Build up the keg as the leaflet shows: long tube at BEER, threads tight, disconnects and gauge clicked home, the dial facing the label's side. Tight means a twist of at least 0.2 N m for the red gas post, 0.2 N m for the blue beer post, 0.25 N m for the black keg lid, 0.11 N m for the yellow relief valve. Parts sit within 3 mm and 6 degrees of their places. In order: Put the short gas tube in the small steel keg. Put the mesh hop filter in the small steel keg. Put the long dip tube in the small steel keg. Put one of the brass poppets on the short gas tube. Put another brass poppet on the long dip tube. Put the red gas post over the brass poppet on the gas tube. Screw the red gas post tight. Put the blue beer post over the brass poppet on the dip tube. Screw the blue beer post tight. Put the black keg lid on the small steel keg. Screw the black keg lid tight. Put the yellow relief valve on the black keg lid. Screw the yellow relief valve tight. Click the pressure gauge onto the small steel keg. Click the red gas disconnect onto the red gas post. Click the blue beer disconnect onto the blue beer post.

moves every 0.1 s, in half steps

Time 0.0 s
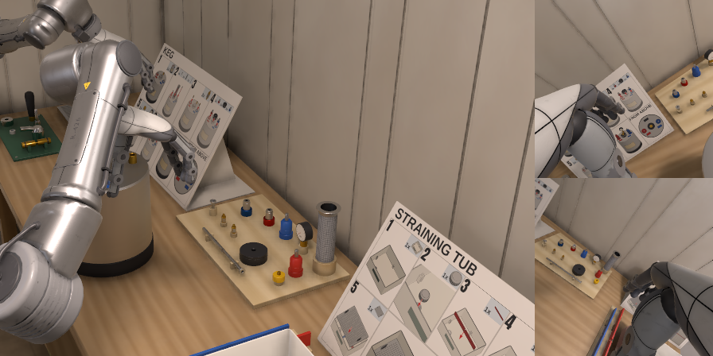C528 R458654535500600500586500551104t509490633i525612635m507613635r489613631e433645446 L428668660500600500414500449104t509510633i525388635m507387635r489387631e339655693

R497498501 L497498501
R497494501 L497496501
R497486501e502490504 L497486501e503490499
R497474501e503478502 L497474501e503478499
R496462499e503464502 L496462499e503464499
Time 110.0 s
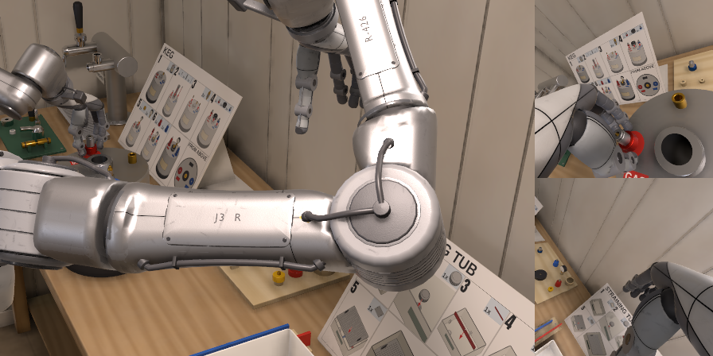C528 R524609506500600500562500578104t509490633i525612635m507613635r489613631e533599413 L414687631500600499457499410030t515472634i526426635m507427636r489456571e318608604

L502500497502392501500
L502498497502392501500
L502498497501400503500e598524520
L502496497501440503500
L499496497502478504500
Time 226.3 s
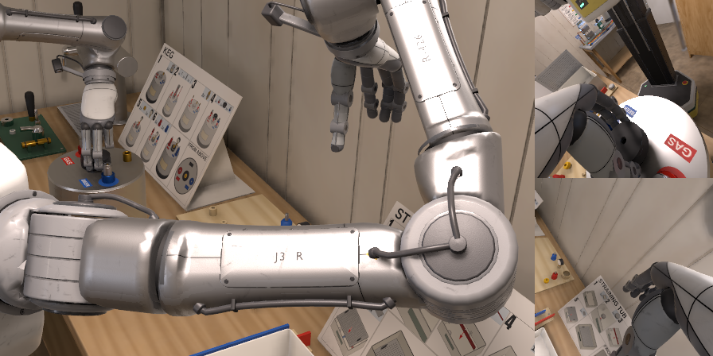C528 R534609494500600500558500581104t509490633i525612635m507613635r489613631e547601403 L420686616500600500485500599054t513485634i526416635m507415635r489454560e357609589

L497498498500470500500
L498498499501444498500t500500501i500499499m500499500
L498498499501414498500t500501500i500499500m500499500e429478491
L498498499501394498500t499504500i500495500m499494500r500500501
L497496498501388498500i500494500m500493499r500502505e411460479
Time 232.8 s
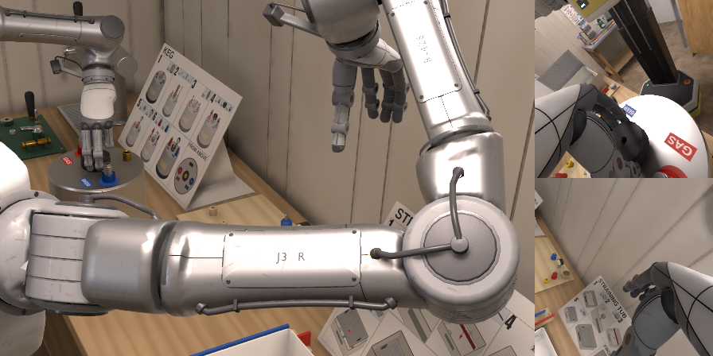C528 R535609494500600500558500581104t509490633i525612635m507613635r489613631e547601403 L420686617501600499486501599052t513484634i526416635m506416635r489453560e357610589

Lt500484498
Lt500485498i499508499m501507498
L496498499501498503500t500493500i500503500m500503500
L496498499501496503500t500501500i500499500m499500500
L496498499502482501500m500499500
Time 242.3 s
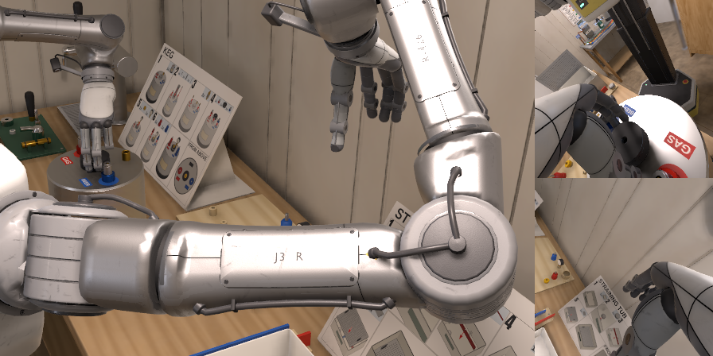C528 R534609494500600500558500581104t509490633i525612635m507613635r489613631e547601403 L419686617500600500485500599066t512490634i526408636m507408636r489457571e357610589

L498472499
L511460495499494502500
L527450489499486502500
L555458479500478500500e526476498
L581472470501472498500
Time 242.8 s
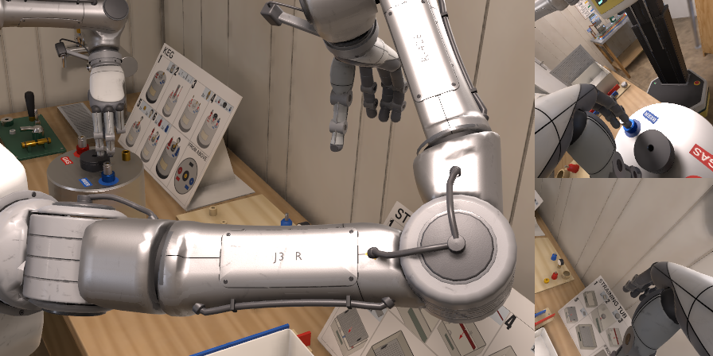C528 R534609494500600500558500581104t509490633i525612635m507613635r489613631e547601403 L428676615500600500474500597066t512490634i526408636m507408636r489457571e358605589

L597490464500472500500
L601504464498470499500
L603514465499470497500e559510498
L601520464501470498500e561506495
L602522463501470498500e560512492
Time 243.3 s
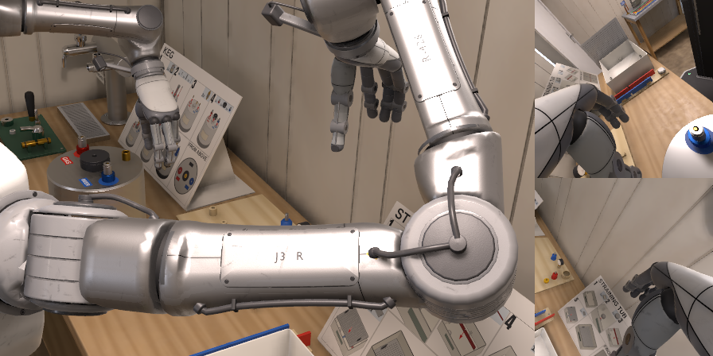C528 R534609494500600500558500581104t509490633i525612635m507613635r489613631e547601403 L452678607499600500452500588066t512490634i526408636m507408636r489457571e371605588

L599526463501470498500e565518493
L601528464501470496500e563518489
L598530465502470497500e567516487
L597534466501470498500e570520482
L595538465501470498500e571526480
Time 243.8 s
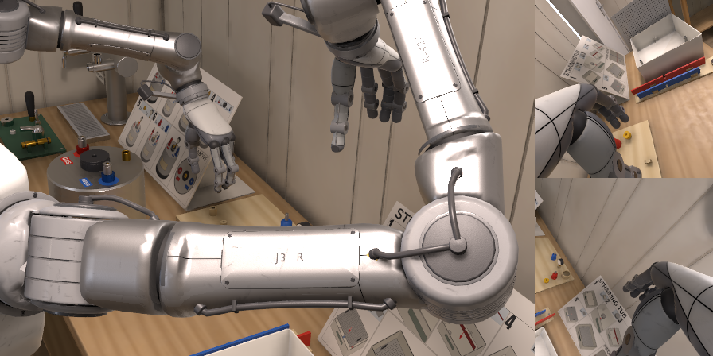C528 R535609494500600500558500581104t509490633i525612635m507613635r489613631e547601403 L478685598499600499430499572066t512490634i526408636m507408636r489457571e388608585

L593544466502470497500e570528477
L592550467502470497500e577530472
L588556470502468497500e576534469
L583564469502470497500e573542462
L574574472502470497500e570550460
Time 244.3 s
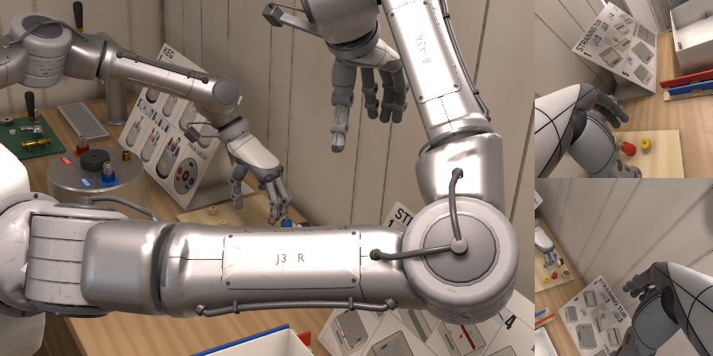C528 R535609494500600500558500581104t509490633i525612635m507613635r489613631e547601404 L502699590499600499413499550066t512490634i526408636m507408636r489457571e406616577

L564582476501470498500e570552453
L547584481501472498500
L532576488502476497500
L516562494504482498500
L503548495504486498500
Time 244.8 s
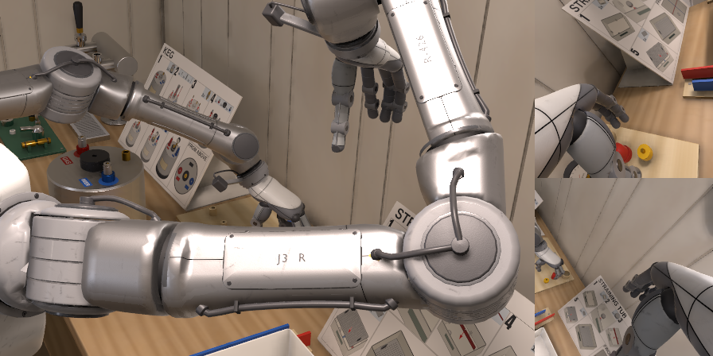C528 R535609494500600500558500581104t509490633i525612635m507613635r489613631e548601404 L515719586499600499404499529066t512490634i526408636m507408636r489457571e419627568

L497532498501492498500
L497522498501496498500
L497510498
L497504498
hold
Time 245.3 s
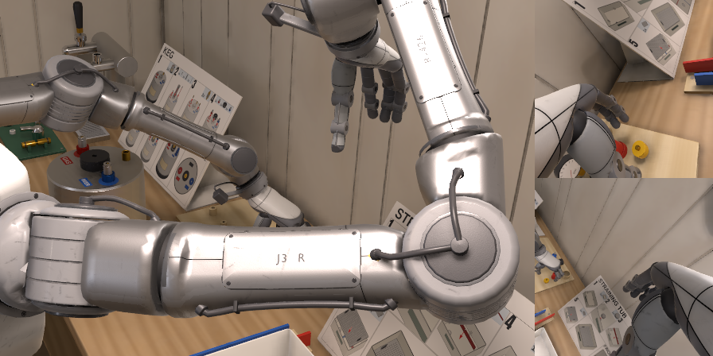C528 R535609494500600500558500581104t509490633i525612635m507613635r489613631e547601404 L515725586500600500403500525066t512490634i526408636m507408636r489457571e419631567

hold
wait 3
L494496498
hold
hold
hold
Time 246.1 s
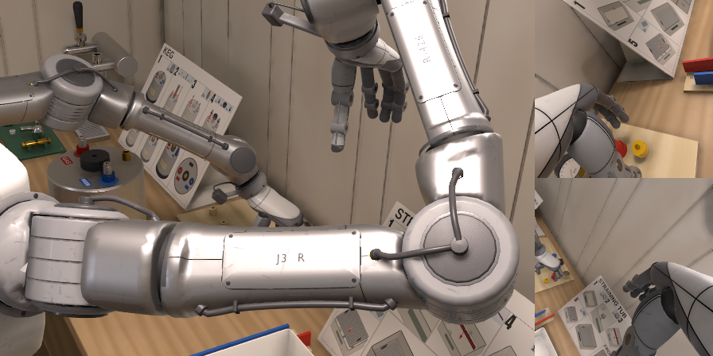C528 R535609494500600500558500581104t509490633i525612635m507613635r489613631e548601404 L514725586500600500403500525066t512490634i526408636m507408636r489457571e419631567

L496520495t500497500i500501500m500503500
L497540493t501494500i500505500m500506500
L496542495t502491501i500508500m500510500
L496528499t502489500i500511499m500511499
L497514498t502490500i500511500m500511500e512522482
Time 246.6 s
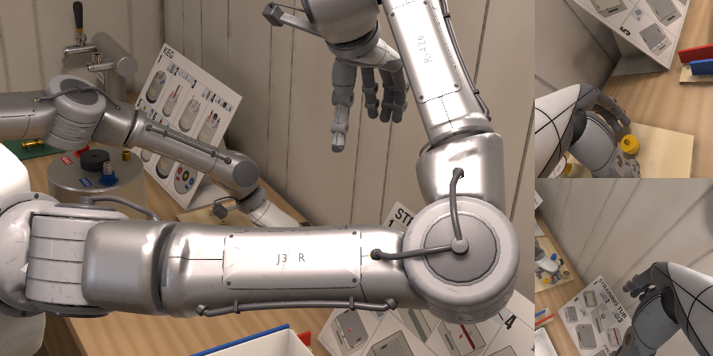C528 R535609494500600500558500581104t509490633i525612635m507613635r489613631e548601404 L515733585500600500403500525045t514480634i526418635m507419635r489457571e421639564

L497508498t502490500i500511500m500511500e512514482
L497500498t502491500i500511500m500511500
Lt502491500i500511500m500511500
Lt502490500i500511500m500505500
Lt501492500i500506500m500505500
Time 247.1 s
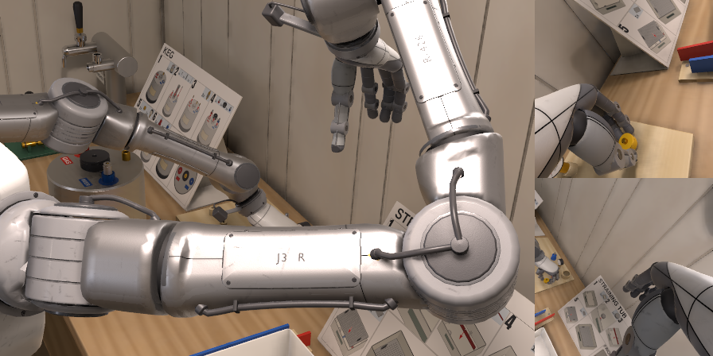C528 R535609494500600500558500581104t509490633i525612635m507613635r489613631e548601404 L515734585500600500403500525019t515468634i526433636m507432636r489457571e421639563

Lt500500499i500501499m500502499
Lt500493497i499504498m500506497r500500499
Lt501485495i498508497m499509496r500500497
Lt502479493i498510497m499511496
Lt502480493r500500497
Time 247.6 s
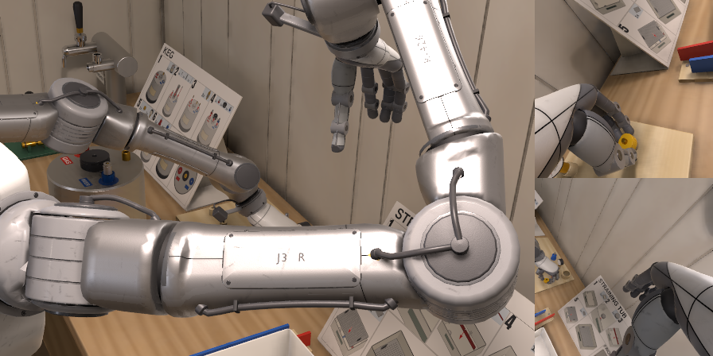C528 R535609494500600500558500581104t509490633i525612635m507613635r489613631e548601404 L515734585500600500403500525016t516467634i526435635m506434635r489457568e421639563

Lt502479493i498510497r500500497
Lt501480494r500500497
Lt501481494m500511495r500500497e497516498
Lt501480493r500499497e487528501
Lt501480493r500499497e483536501
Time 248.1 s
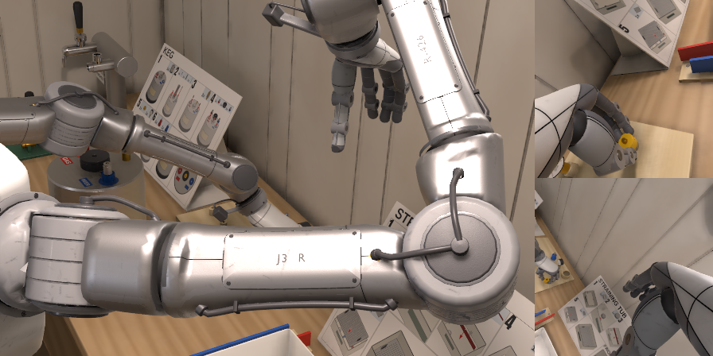C528 R535609494500600500558500581104t509490633i525612635m507613635r489613631e548601404 L515734585500600500403500526016t516467634i525434635m506434635r489456564e420641564

L495498497t501480493r500499497e485538497
Lt501480493r500499498e486538496
L497492498t501480493r500499498
L497484498500498500500t501480493r500498499
L496472499500496500500t501481493
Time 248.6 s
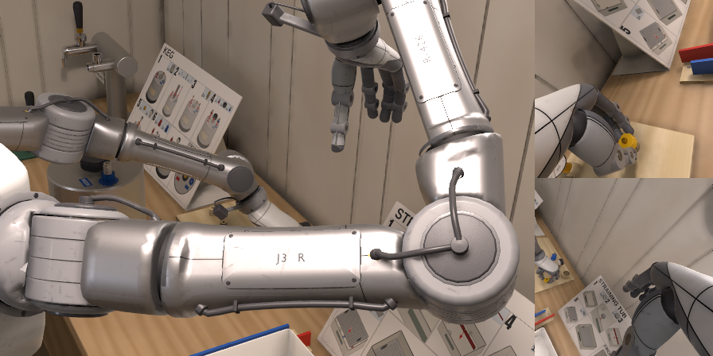C528 R535609494500600500558500581104t509490633i525612635m507613635r489613631e548601404 L515732585499600500403499524016t516467634i525434635m506434635r489454560e416646565

L494462498500490500500t501481493
L486452503501480498500t501481494
L478446504501468498500t500480494
L468444508500462500500t500480494e462426539
L461448508498460499500t500480494e457446536
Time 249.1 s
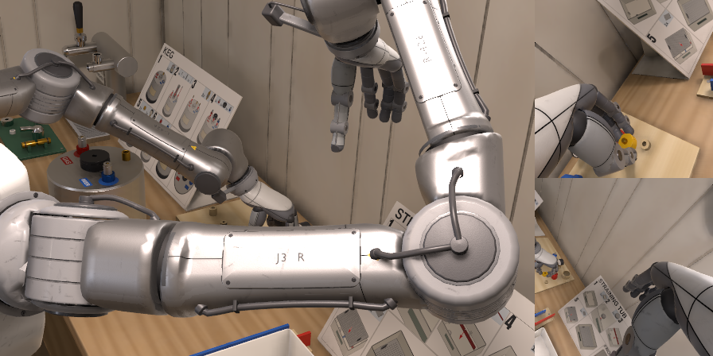C528 R535609494500600500558500581104t509490633i525612635m507613635r489613631e547601404 L510720587499600501400499501016t516467634i525435635m506434635r489453560e408631575

L454454508498460499500t500480494
L453458509498462499500t500480494
L452460511497462501500t500480494
L452460514498460499500t500480493
L451460515498460499500t500480493
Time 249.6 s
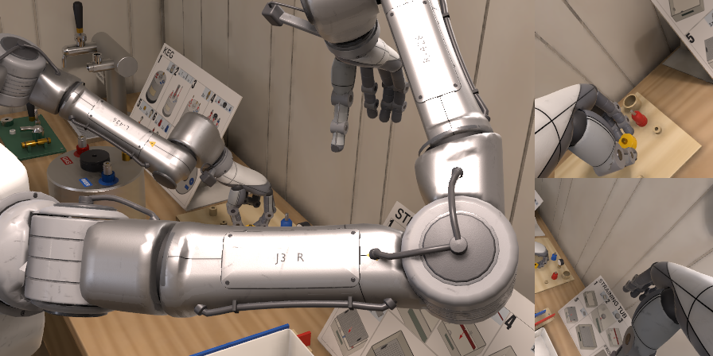C528 R535609494500600500558500581104t509490633i525612635m507613635r489613631e547601403 L499709590500600500406500466016t516467634i525435635m506434635r489453560e392627583

L451464515498460499500t500480493
L449464514499462502500t500480493e466490511
L448466516499462502500t500480494e472482510
L447466518499460502500t500480494
L447468518499460502500t500480494
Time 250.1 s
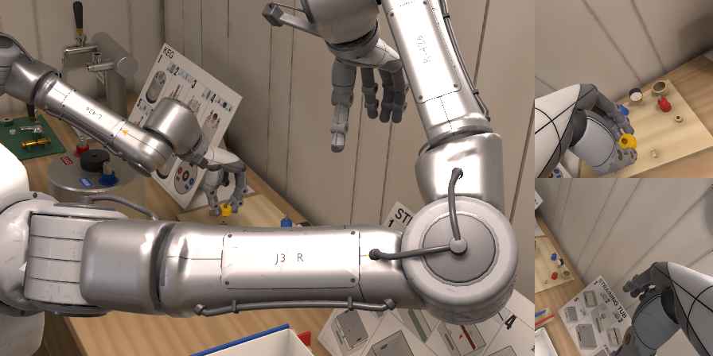C528 R535609494500600500558500581104t509490633i525612635m507613635r489613631e547601403 L486700594501600500424500435016t516467634i525435635m506434635r489453560e381624587

L448468516499460502500t500480493
L446470517501460503500t499480493
L446470517501462503500t499480493
L446470517499462502500t499480493
L444470518499460502500t499480494
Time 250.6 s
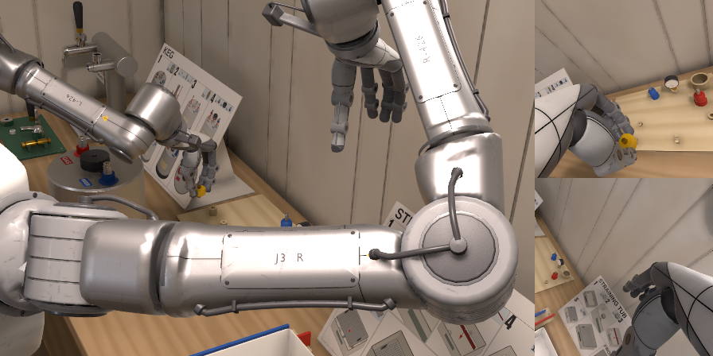C528 R535609494500600500558500581104t509490633i525612635m507613635r489613631e547601403 L474692598501600500447501415016t516467634i525435635m506434635r489453560e373621588

L446470517499460502500t499480494e486480503
L446472517501460503500t499480494e489480502
L446472517501462503500t499480493e491482503
L444472518498462503500t499480493e486484503
L444472518498460503500t499480493e488482504
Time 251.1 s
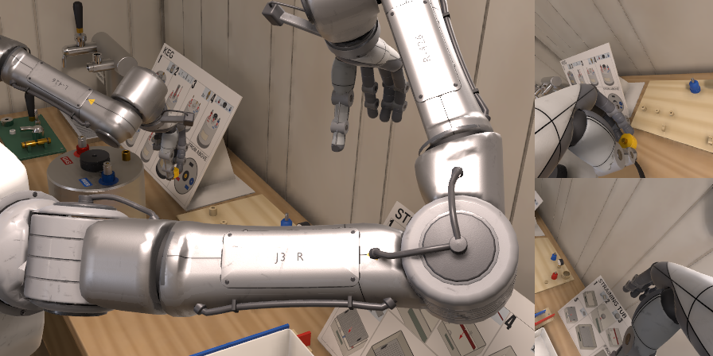C528 R535609494500600500558500581104t509490633i525612635m507613635r489613631e547601403 L461685603501600500480500402016t516467634i525435635m506434635r489453560e367616589

L443474517499460502500t499480493
L444474515499460502500t499480494
L443476517498460503500t498480494e494474498
L444474518498460503500t498480494e491468499
L442474519501460503500t498480493
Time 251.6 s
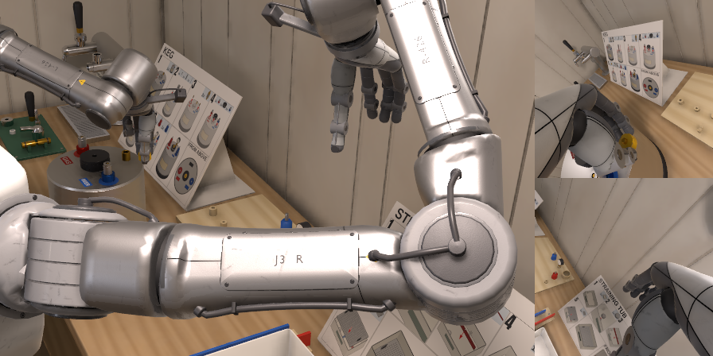C528 R534609494500600500558500581104t509490633i525612635m507613635r489613631e547602404 L447678608501600500516500401016t516467634i525435635m506434635r489453560e362610589

L443476517501462503500t498480493i499510497
L441480516498460503500t498480493
L440480518498460503500t498480493
L440484518499460502500t498480493
L440488518499462502500t498480493e484492499
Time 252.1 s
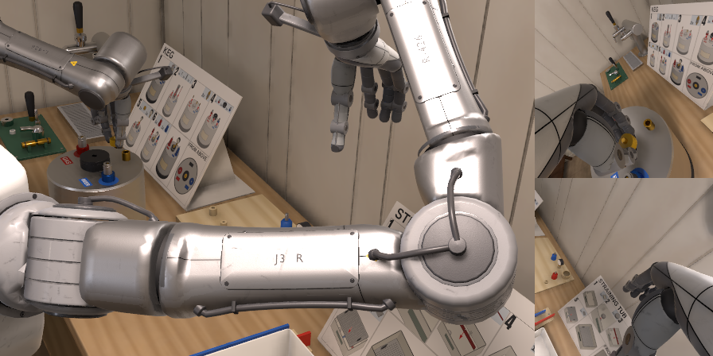C528 R534609494500600500558500581104t509490633i525612635m507613635r489613631e548602404 L431673613501600501552500414016t516467634i526435636m506434635r489453560e356608589

L442496519498462503500t498480493e489478498
L442504519499460502500t498480493e492476497
L456516512499466502500t498480494e498494499
L472524505499474502500t498480494e506510502
L486524503499482502500t498480494
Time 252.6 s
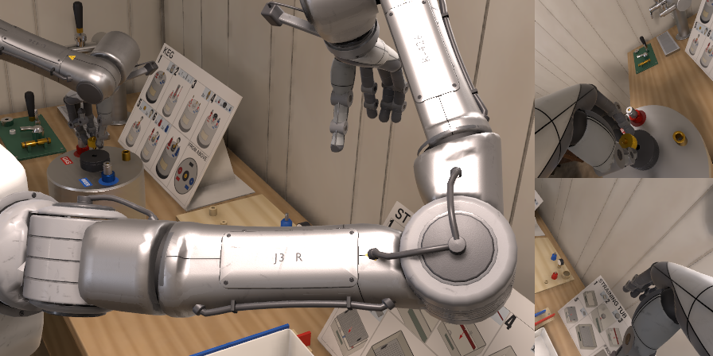C528 R534609494500600500558500581104t509490633i525612635m507613635r489613631e547601403 L420676617500600500574500433016t516467634i526435636m506434635r489453560e353605588

L494518501500490500500t498480493
L498510499t498480493
Lt498480493
Lt498480493
Lt498480493
Lt498480493
Lt498480494
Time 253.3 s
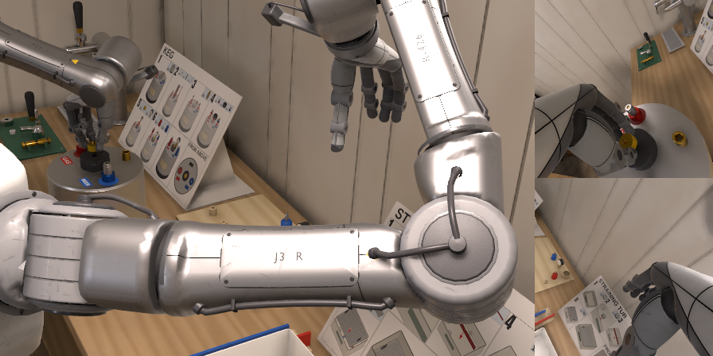C528 R534609494500600500558500581104t509490633i525612635m507613635r489613631e547601403 L420678617500600500576500435016t516467634i526435636m506434635r489453560e354606589

Lt498480494
L497500498t498480494
Lt498480493
L496502499t498480493
L497502501t498480493
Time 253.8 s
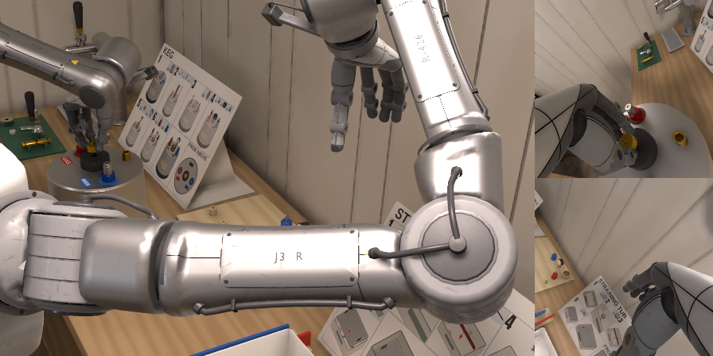C528 R534609494500600500558500581104t509490633i525612635m507613635r489613631e547601403 L420679617500600500576500435016t516467634i526435636m506434635r489453560e354607589

L497504501t497480493
L498506499t497480493
L497506498t497480493
L497506498t497480494
L498506499t497480494
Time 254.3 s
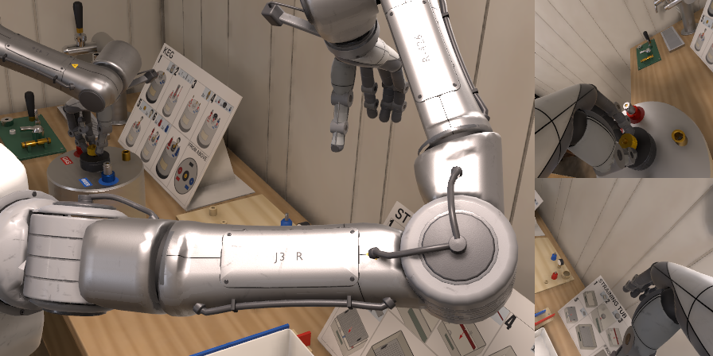C528 R534609494500600500558500581104t509490633i525612635m507613635r489613631e547601403 L420680617500600500576500435016t516467634i526435636m506434635r489453560e354608589

L498504499t497480494m500510496
L498504499t497480493
L497504498t497480493
Lt497480493
Lt497480493
Lt497480493
Lt497480493
L497502498500504500500t497480493
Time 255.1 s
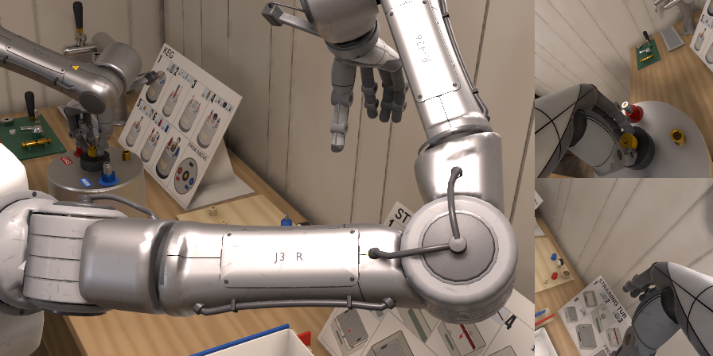C528 R534609494500600500558500581104t509490633i525612635m507613635r489613631e547601403 L420681617500600500576500435016t516467634i526435636m507434635r489453560e354608589

L497502498500516500500t497480493
L497500498500534500500t497481494
L497500498500554500500t497480494
L497502498498574499500t497480493e441490492
L497502498498592499500t497480493
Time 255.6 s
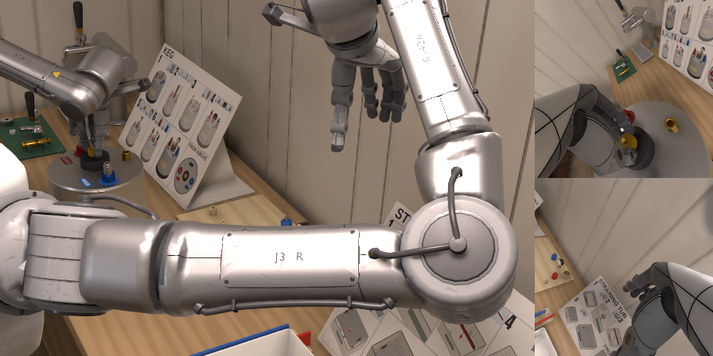C528 R534609494500600500558500581104t509490633i525612635m507613635r489613631e547601403 L420681617500600500547500412016t516467634i526435636m507434635r489453560e346607588

L495500497500604500500t497480493
L495500497501610498500t497480493e405488473
L495500497499612497500t497481493
L495500497498612499500t497480494
L495500497498610499500t497481494i498510496e441482473
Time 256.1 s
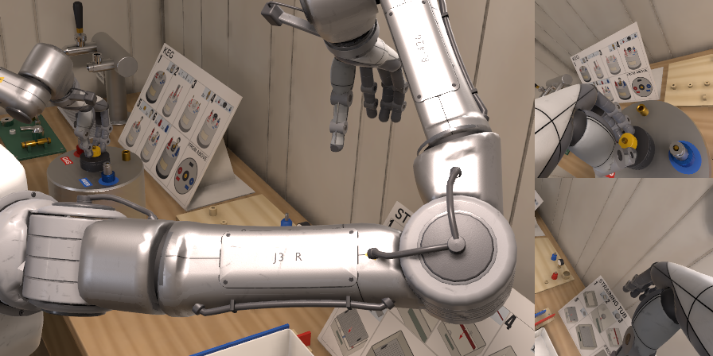C528 R534609494500600500558500581104t509490633i525612635m507613635r489613631e547601403 L420681617499600500454499411016t516467634i526435636m507434635r489453560e323603581

L493500496498608499500t497481494
L495500497498600496500t497481493e498452489
L495500497498582496500t497482494
L494500498499566497500t497482494
L496500499500558500500t497482494e525492509
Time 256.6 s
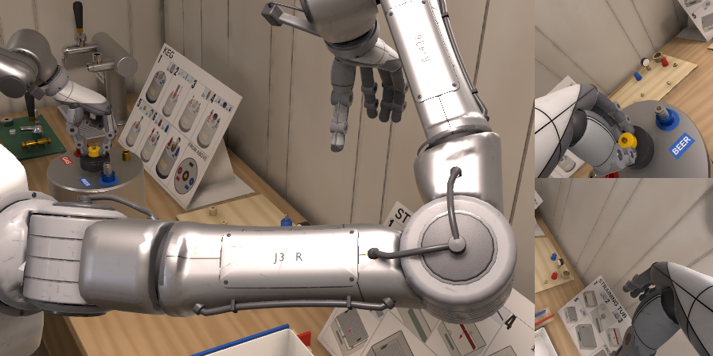C528 R534609494500600500558500581104t509490633i525612635m507613635r489613631e547601403 L419681617500600500406499467016t516466634i527434635m507434635r489453560e322593578

L496500499502564501500t497482494e516534516
L494500498499574502500t497482494e515562520
L494500498497582501500t497482494i497511496
L497498498497592501500t497482494m499511495
L497498498497602501500t497482494
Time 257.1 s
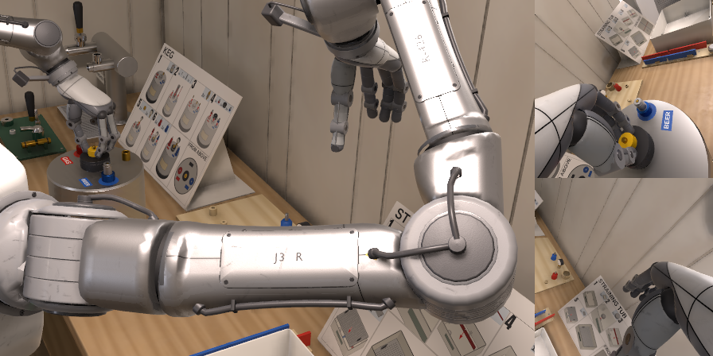C528 R534609494500600500558500581104t509490633i525612635m507613635r489613631e547601403 L419681617500600501408499538016t516466634i526434635m507434636r489453560e328604583

L497498498497610501500t497482494e600542531
L497498498499612502500t497482494
L497498498499612502500t497482494
L497498498499606502500t497482494e612514512
L497498498501572503500t497482494
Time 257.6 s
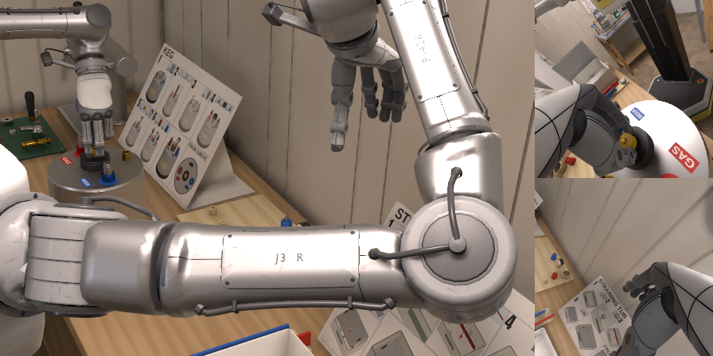C528 R535609494500600500558500581104t509490633i525612635m507613635r489613631e547601404 L419681617502600500480501598016t516467634i525434635m506434635r489453560e352612589

Lt497481494m500510496
L494496498501506503500t496484495i499510497m500509497
Lt496486496i499508498m500507498
Lt496483495i499509498m500508497
L497498498500500500500t496481494i498509497m500509496
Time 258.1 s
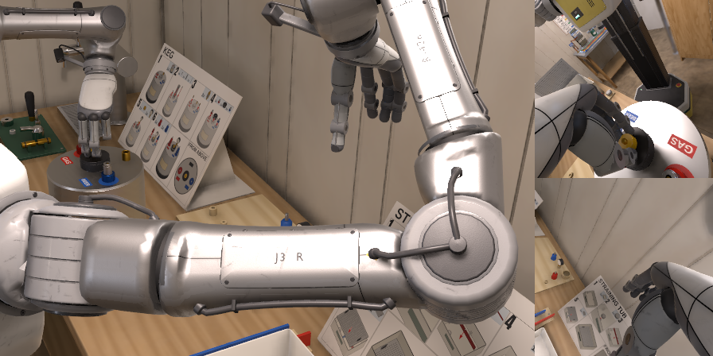C528 R534609494500600500558500581104t509490633i525612635m507613635r489613631e547601403 L419681617500600500493500600017t516467634i526435635m506435636r489453560e356612589

Lt496481494
Lt496481494
Lt496481494
L497498498t496481494
Lt496481494
Lt496481494
Lt496481494
Lt496481494
Lt498490497i499505498m500505498
L496498499500496500500t500500501i500501500m500501500
L496498499500484500500t500501500i500499500m500499500
L496498499500468500500
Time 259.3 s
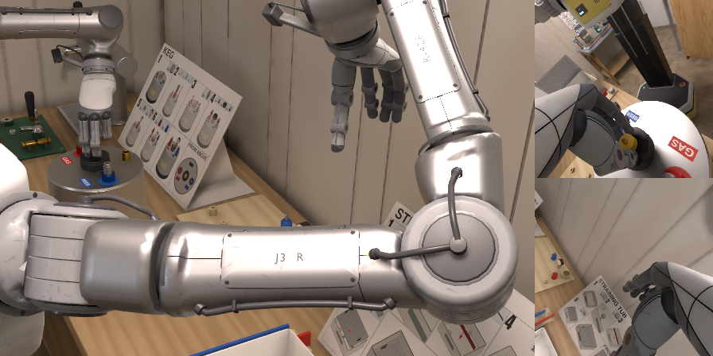C528 R535609494500600500558500581104t509490633i525612635m507613635r489613631e547601403 L419681617500600500489500599019t515469635i526434636m506434636r489453560e355612589

L494498498500442500500t500500499i500499499m500499499
L496498499500412500500t500501500i500499500e426486492
L496498499500392500500t499505499i500495500m500496499
L496496499501384498500t499504500i500494500m500494499r500502505e399466475
L497498498502386497500t500502500i500494500m500494499r500503507
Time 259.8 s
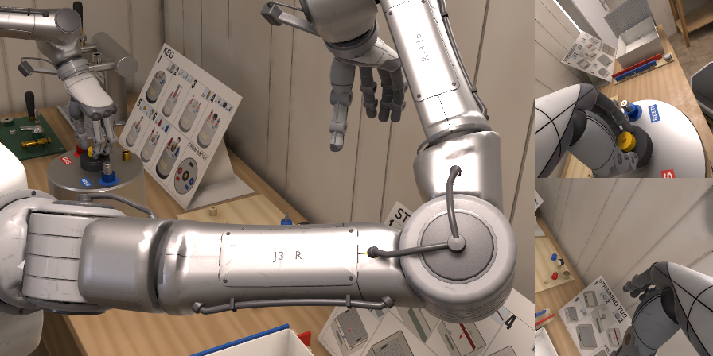C528 R534609494500600500558500581104t509490633i525612635m507613635r489613631e547601403 L419681617498600500416498555029t515473634i526428635m507427635r489455563e335607586

L498496496502392497500m500496500r500503507e425452469
L501496496501402496500m500500501r500501506
L501496496501418496500e470448477
L501496496502432497500r500500503
L501496496502440497500e493464488
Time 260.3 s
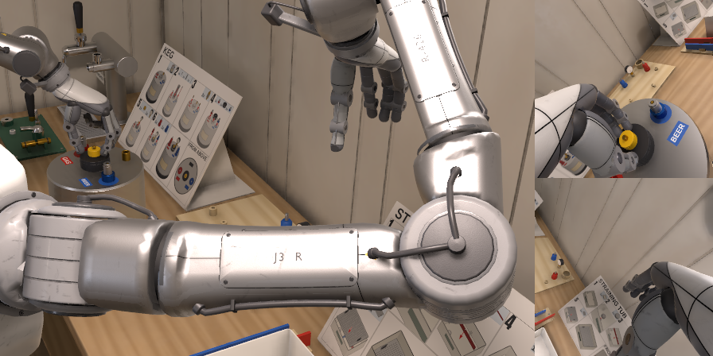C528 R534609494500600500558500581104t509490633i525612635m507613635r489613631e548601403 L419681617498600500402498482030t515472634i526426635m507426636r489457571e323594579

L502498494502440497500
L500498493501436498500
L499498494501430498500
L501498498502424497500e502534508
L501498498502408497500
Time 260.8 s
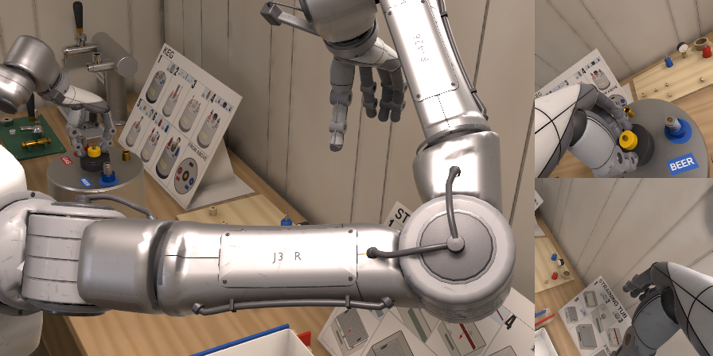C528 R534609494500600500558500581104t509490633i525612635m507613635r489613631e548601403 L419681617499600499431499427030t515472634i526426635m507426636r489457571e320597578

L504498498501394498500e550522526
L504498498501386498500
L504496498502386501500e595512535
L501498498501384503500
L501498498501384503500e616508527
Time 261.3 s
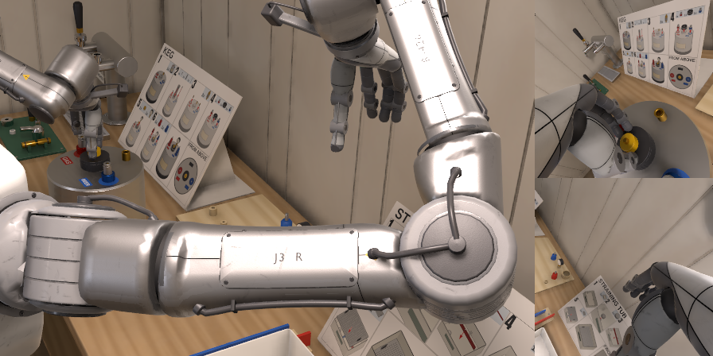C528 R534609494500600500558500581104t509490633i525612635m507613635r489613631e548601404 L419681617502600499516499401030t515472634i526426635m507426636r489457571e337602585

L499498497499384504500
L499496497501396506500
L501498496499436504500
L499498497501476503500
hold
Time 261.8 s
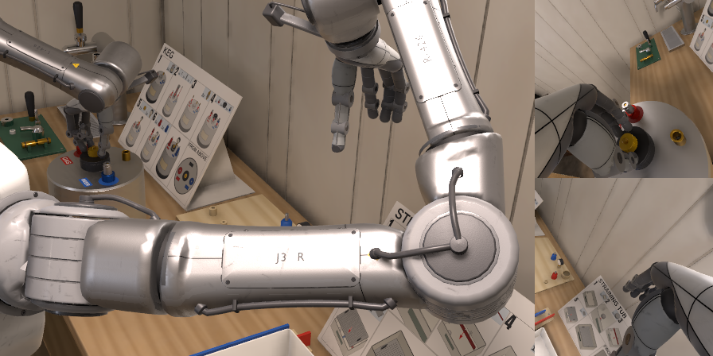C528 R535609494500600500558500581104t509490633i525612635m507613635r489613631e547601403 L420681617500600500577500436030t515472634i526426635m507426636r489457571e355604588

hold
hold
hold
L500500500
L500502500
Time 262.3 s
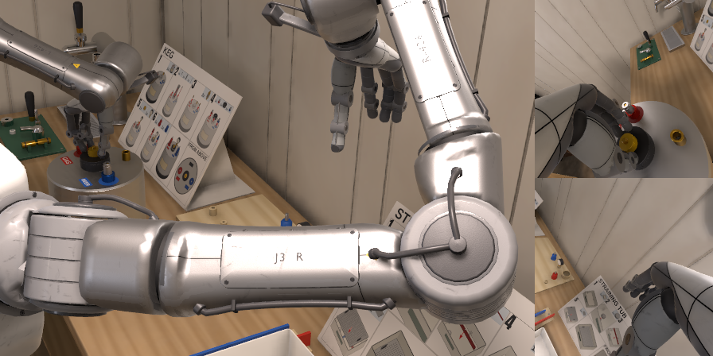C528 R535609494500600500558500581104t509490633i525612635m507613635r489613631e547601403 L420681617500600500576500435030t515472634i526426635m507426636r489457571e355604588

hold
hold
Lm500501500
Lt500497500i500503500m500504500
L497498498500502500500t501494500i500507500m500505500
Lt501491500i500510500m500505499
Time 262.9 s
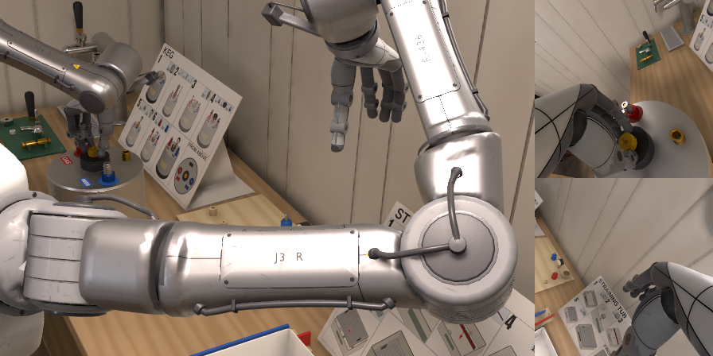C528 R534609494500600500558500581104t509490633i525612635m507613635r489613631e547601403 L420681617500600500576500435025t515470634i526429635m507429636r489457571e355604588

L498498499500504500500t501497500i500505500m500505500
L498498499500506500500t500502500i499500500m500505500
L498498499500512500500t500499500i500502500m500502500
L498498499500528500500t501491498i499506499m500502499r500500499e487494498
L499498497498550499500t501485496i499509498m500504497r500500497
